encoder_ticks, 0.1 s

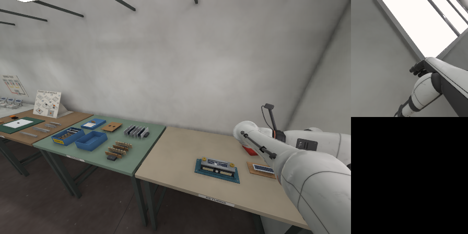R joints 7 -9 119 -142 135 128, 383 -328 393, 21 -97 -11, -91 -24 35, 136, tips 21 -16 175, 30 148 177, 6 149 178, -18 150 173, -40 147 146. Torso joints 320. Base. Camera 31 170 617, 88 14 -45, 15 -99 0
2127,1948,3401,434,3589,3505,136,21,-16,175,30,148,177,6,149,178,-18,150,173,-40,147,146,320,0,0,2048

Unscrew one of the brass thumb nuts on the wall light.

2127,1948,3401,434,3589,3505,122,21,-15,175,24,148,176,6,94,157,-17,99,163,-37,117,152,320,0,0,2048
